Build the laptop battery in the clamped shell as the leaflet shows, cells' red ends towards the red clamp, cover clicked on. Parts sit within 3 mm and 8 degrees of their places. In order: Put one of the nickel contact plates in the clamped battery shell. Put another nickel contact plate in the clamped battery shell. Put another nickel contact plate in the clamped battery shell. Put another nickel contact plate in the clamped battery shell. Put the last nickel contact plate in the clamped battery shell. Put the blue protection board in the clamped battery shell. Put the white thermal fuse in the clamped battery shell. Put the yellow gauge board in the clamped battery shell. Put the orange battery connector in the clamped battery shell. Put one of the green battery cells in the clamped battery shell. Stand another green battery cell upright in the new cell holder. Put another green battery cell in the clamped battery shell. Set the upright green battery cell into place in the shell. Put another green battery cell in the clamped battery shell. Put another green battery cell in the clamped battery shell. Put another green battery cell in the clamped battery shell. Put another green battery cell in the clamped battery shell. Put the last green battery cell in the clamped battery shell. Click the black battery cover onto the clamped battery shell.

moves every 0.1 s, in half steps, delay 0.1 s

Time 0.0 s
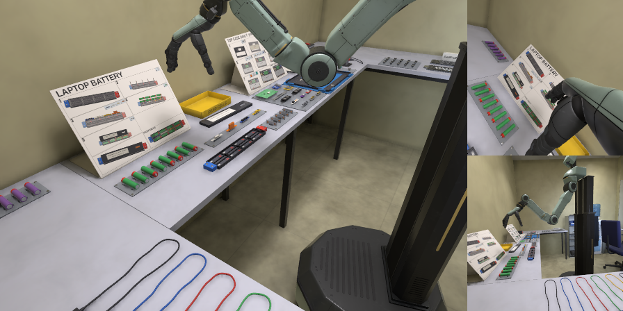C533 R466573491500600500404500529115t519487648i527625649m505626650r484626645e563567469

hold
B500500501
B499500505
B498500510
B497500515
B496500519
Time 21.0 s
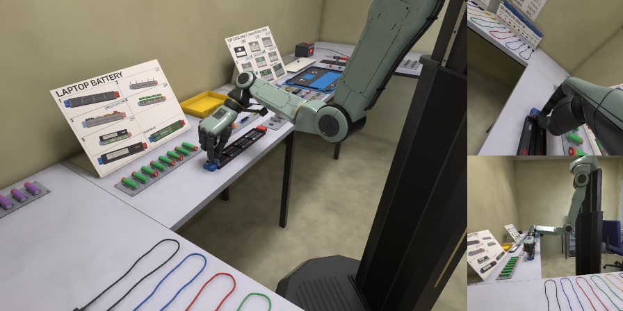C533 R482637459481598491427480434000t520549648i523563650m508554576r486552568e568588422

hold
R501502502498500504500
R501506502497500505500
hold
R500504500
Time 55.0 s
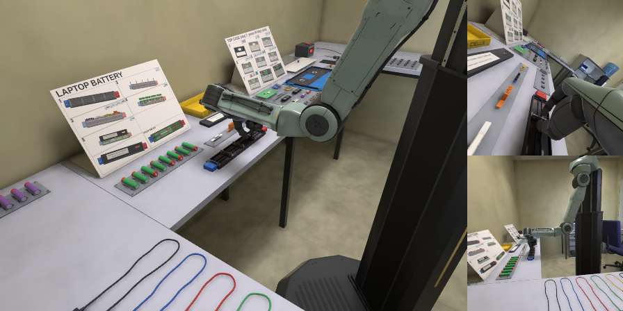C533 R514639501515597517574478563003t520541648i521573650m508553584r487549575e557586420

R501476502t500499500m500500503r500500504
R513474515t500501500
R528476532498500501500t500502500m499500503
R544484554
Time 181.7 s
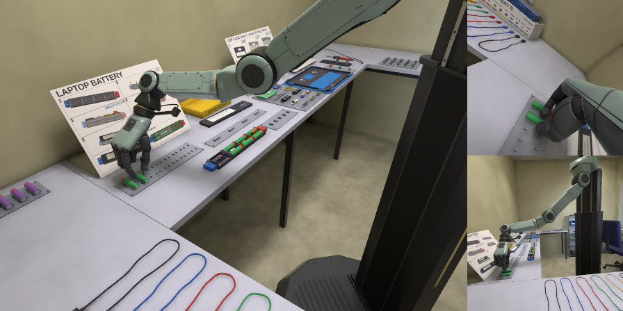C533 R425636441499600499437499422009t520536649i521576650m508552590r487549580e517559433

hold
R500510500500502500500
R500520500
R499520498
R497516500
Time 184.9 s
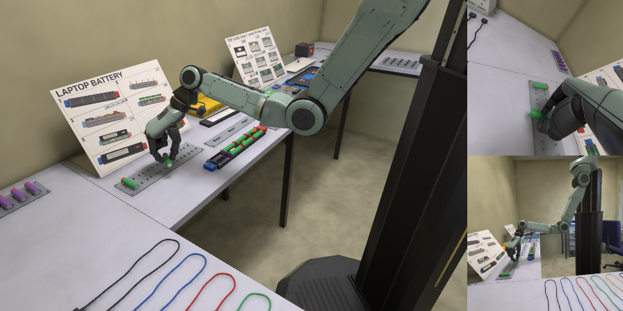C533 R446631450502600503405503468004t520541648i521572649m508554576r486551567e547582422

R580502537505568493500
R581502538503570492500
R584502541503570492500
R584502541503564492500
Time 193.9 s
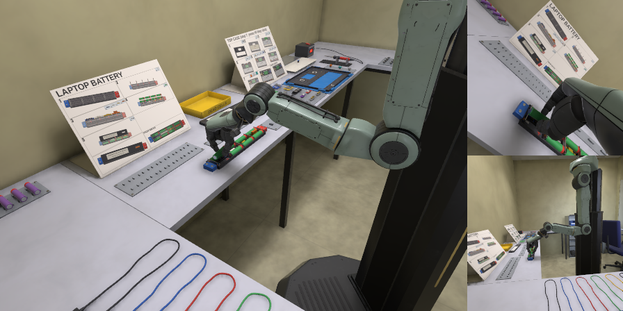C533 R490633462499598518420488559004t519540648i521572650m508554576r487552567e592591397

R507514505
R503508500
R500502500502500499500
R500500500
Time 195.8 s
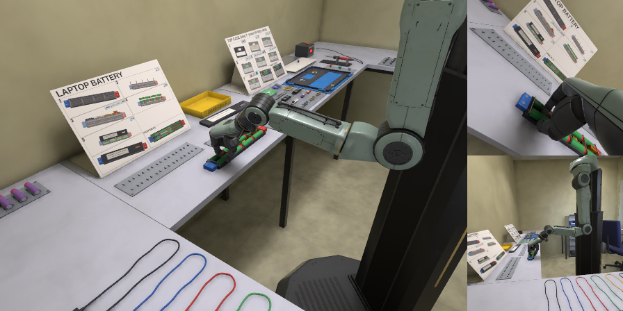C533 R492639463500598518424488564004t519540648i521572650m508554576r487552567e594591397

Rt500499500i500501500
R500498500
R500488500t500499500i500501500
R500478500t500498500i500502500m500500501r500499501
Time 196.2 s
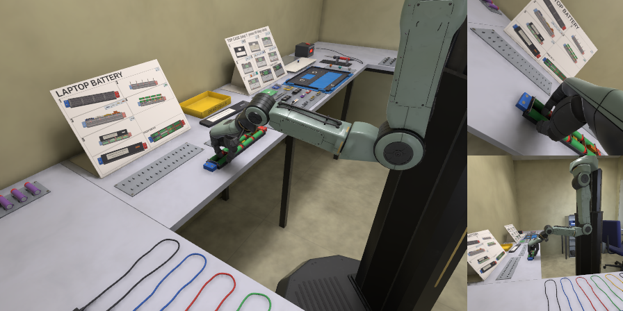C533 R492639463500598518424488564005t519539648i521573650m508554576r487552567e594591397

R500476503t500497500m500498505r500498506
R500478506i499502500m500497507r500496508
R501482513m500500506r500497508
R500486518m500500504r500499506
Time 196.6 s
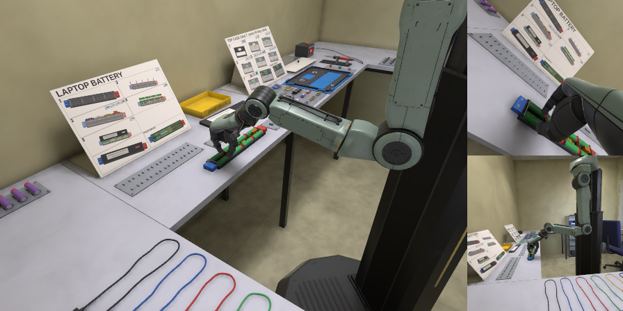C533 R492635464500598518424488564008t519537648i521575650m508552581r487549572e593591397

R500492524r500500504
R501496526m499500503
R502498517r500500502
Rm500500503
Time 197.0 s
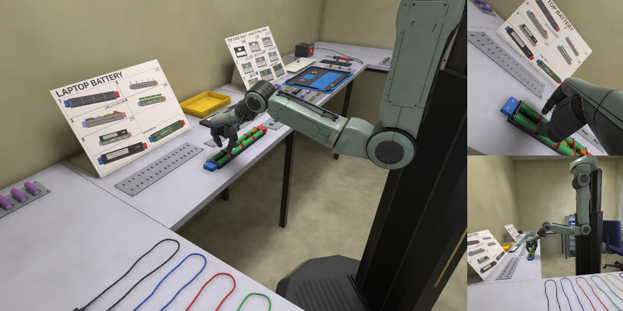C533 R492632469500598518424488564009t519536648i521576650m508552585r487548579e591591398

Rm500500503
hold
Ri500501500m500501502
Rt500495501i500508502m500501506
Rt500480503i502522503m499505525
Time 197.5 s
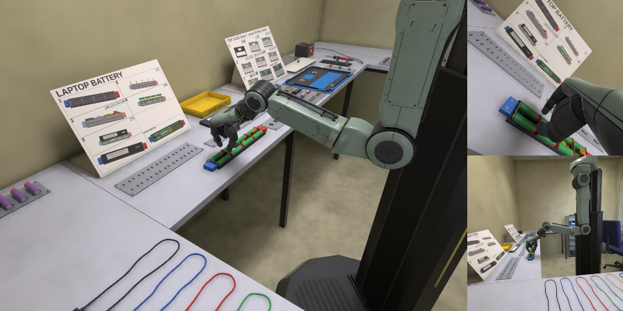C533 R492632469500598518424488564009t519536648i521577650m508552589r487548580e590591398

Rt500464502i505535502m497531550
Rt500460498i507534498m499563551
Rt501471496i507526496m500559531
Ri505512497m503540509
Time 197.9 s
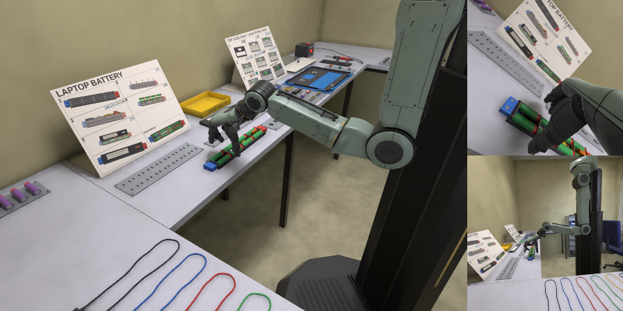C533 R492632469500598518424488564091t519497650i527615652m505598648r487548580e590591398

Rm502518500
hold
hold
R500498518t500501501i500498501m500498500
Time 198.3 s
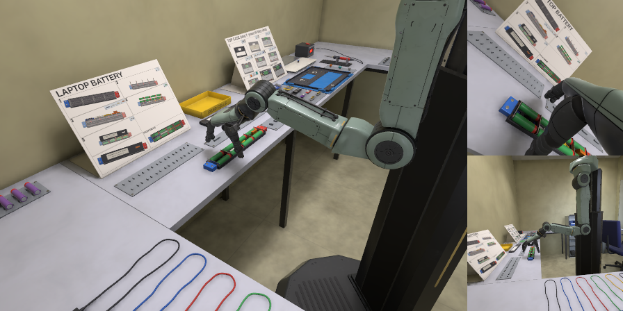C533 R492632469500598518424488564115t520488648i530625649m508625650r487548580e590591398

R500496540t499504501i500495501m500494500
R501498568497500500500t499507501i500492500m500491500
R502498594494500500500t500510501i501491500m500490500
R504498608494500500500t500511500i501491499m500490500
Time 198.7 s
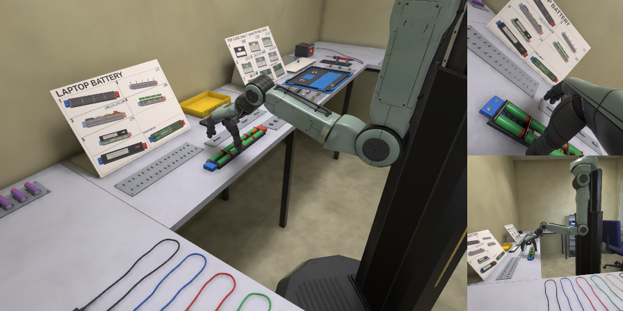C533 R492632481500599517424489564105t519493649i530617650m508618650r487548580e586591401

R503498614494500500500t500510500i500490500m500490500
R503498616493500501500t500510500i500490500m500489500
R503498616494500500500t500510500i500490500m500489500
R503498616494502500500t500510500i500495500m500495500
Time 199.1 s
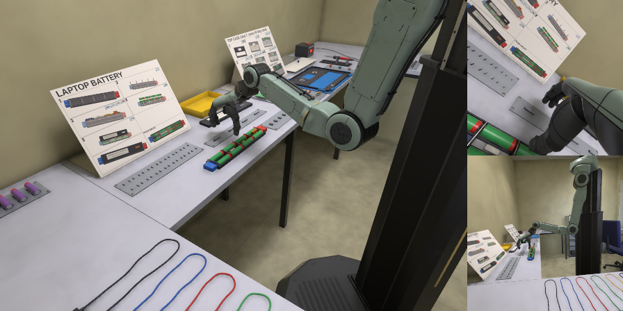C533 R492632503500599511424493564082t520505649i531605650m508606650r487548580e573590415

R503498616494502500500t500503500i500495500m500495500
R503498616494500500500t500502500
R503498614496500501500t500499500i500499500m500499500
R503500604496500501500t500506500i500497500m500497500r500500498
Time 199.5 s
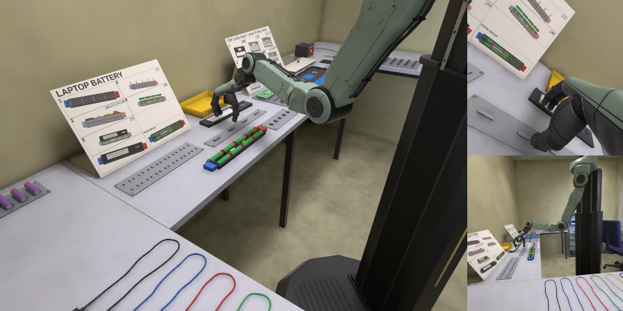C533 R493632532500600505424497565066t520513649i531598650m508598650r487548580e563583437

R502500594496500501500t500501500i500499500m500499500r500500499
R501502584t500502500i500498500m500498500
R501506571500502500500t500499500i500501500m500501500r500500501
R500510561500500500500
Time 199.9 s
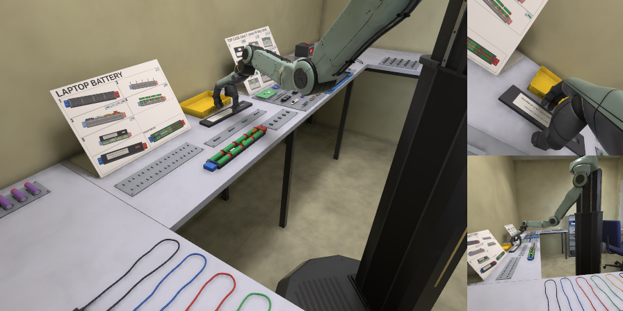C533 R493632551500600501424499565062t520515649i531596650m508597650r487548579e557570457

R500516545500500500500
R501522526
R498520510
R497512500
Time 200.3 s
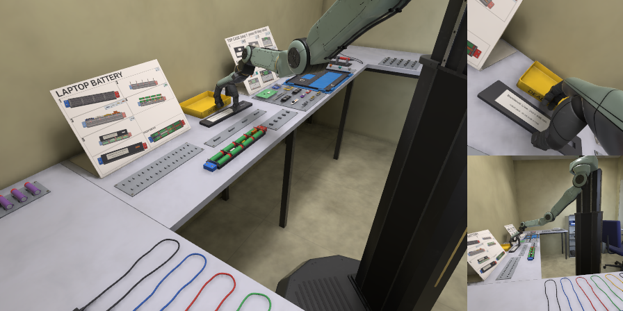C533 R494636562500600500424500565063t520515649i531597650m508597650r487548580e554559469

hold
R499502498500500500500
hold
Rm501500500
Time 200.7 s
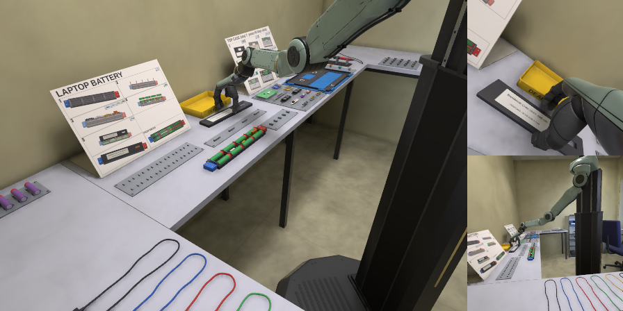C533 R493637562500600500424500565063t520515649i531597650m508597650r487548580e554559470

R499502498
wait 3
R503510497
R506518492m500501500
R508520491497500500500
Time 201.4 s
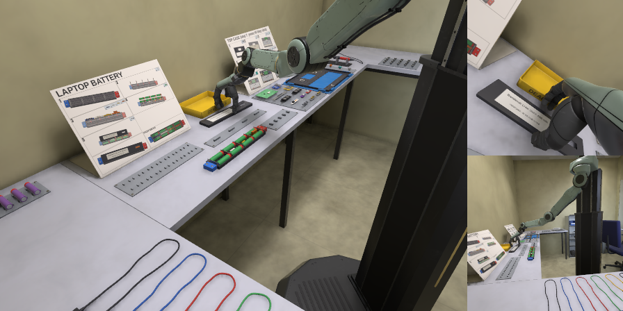C533 R493638561500600501424500565063t520515649i531597650m509596650r487548580e554559469

R508510493
R509506492
R509504492
R507502496
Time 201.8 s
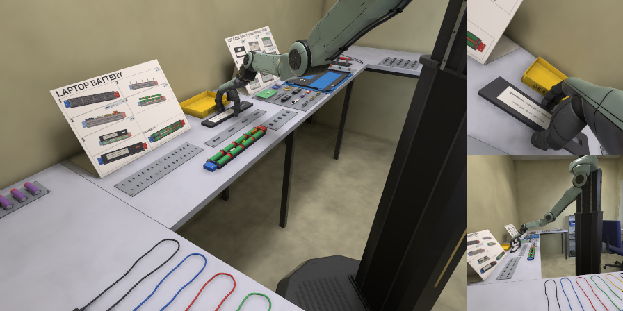C533 R495641559500600499424500565064t520515649i531597650m509598650r487548580e555561468

R503504497
R500506500
R498504501
hold
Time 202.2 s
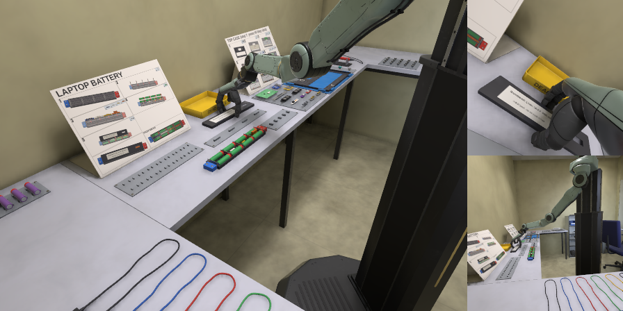C533 R496642559500600499424500565063t520515649i531597650m509597650r487548580e556562467

R500502500
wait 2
Rt500503500i500496500m500497500
Rt500505500i500495500m500495500
Ri500495500
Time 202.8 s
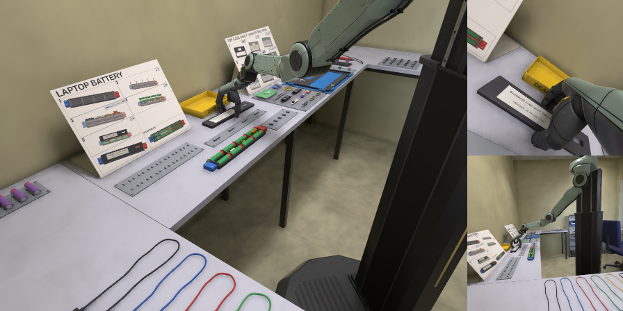C533 R496642559500600500424500565061t520516649i531596650m508596650r487548580e556561468

Rt500504500i500495500m500495500
Rt500500499i500495500m499500500
Rt500501500i500499500
Rt500509499i499497499m500497499r500500498
Rt501518498i499494499m500492499r500500496
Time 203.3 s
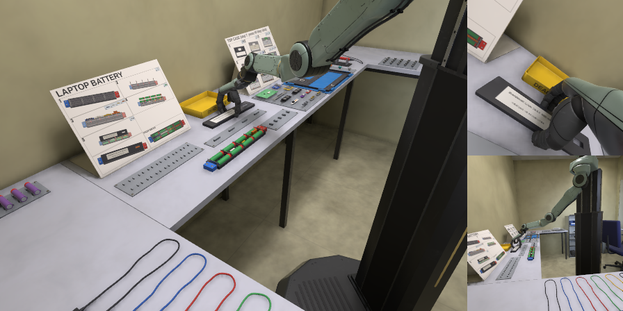C533 R496642559500600499424500565056t520517649i531592650m508593650r487548580e556561468

Rt501522497i499490499m500490498
Rr500500496
R500494500t501521496i499488498m500489497r500500497
R500480497r500500497
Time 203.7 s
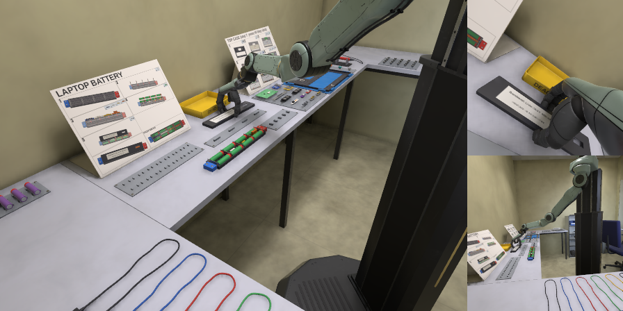C533 R496642559500600499424500565053t519520649i531591650m508592650r487548575e556561468

R501466489r500501497
R502462475500498500500
R503466455m499490498r500501497
R506476437500498500500
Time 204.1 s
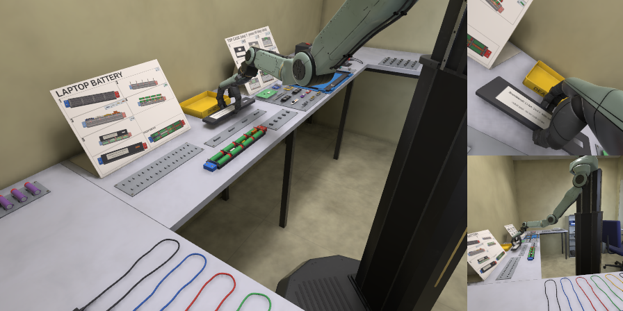C533 R496635555500600500424500565053t519520649i531591650m508591649r487549571e557566463

R507486423r500501497
R508494408499498498500
R509500397499496498500
R509502391497494500500t502521496r500502499
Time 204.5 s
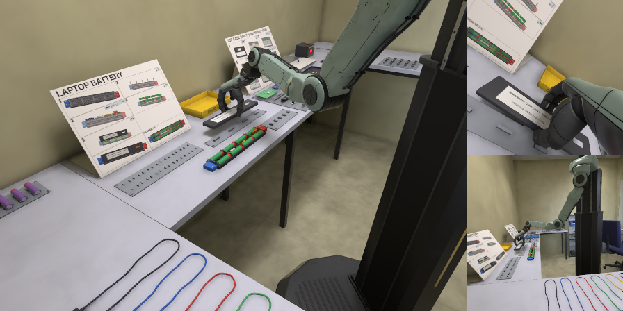C533 R498632537500600500423500564053t519520649i530591650m508591650r487550568e563578447

R511500390
R511500390497496500500
R509502389
R509502391499496498500
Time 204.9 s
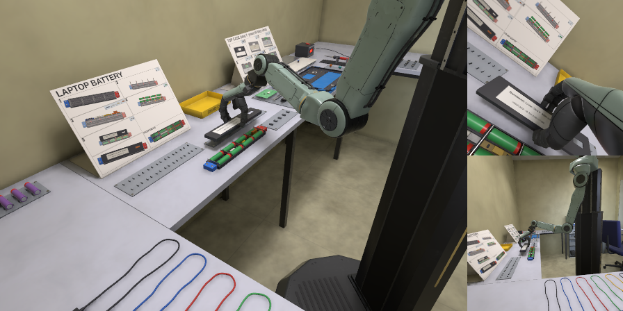C533 R501632512500600500421500561053t519520649i530591650m508591650r487552567e570587427

R509502397499496498500
R508502414497496500500
R506504434
R503508458
